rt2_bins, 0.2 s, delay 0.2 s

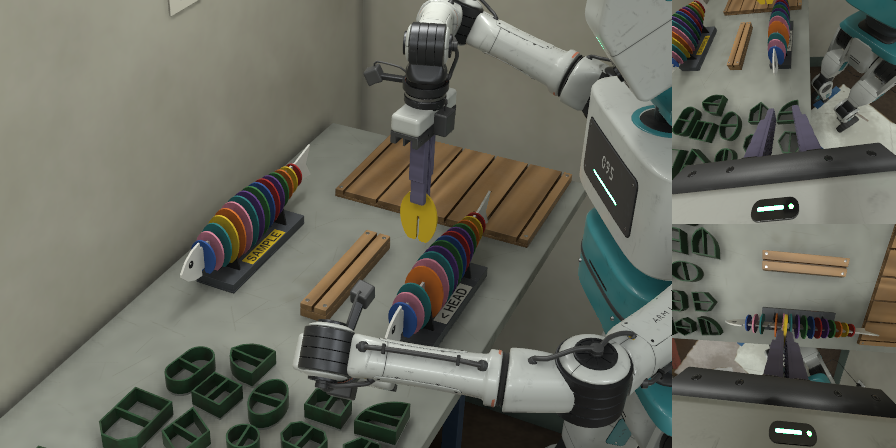R 394 -140 1106, 0 -1 -100, -62 -78 1, 3. L 522 171 1013, -29 -64 -71, -91 42 0, 30. Base. Camera 707 1312 2007, -10 -83 -54, -99 12 0

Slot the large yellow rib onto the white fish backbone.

0 128 133 106 128 128 128 254 128 128 128 128 128 128 195 128 128 128
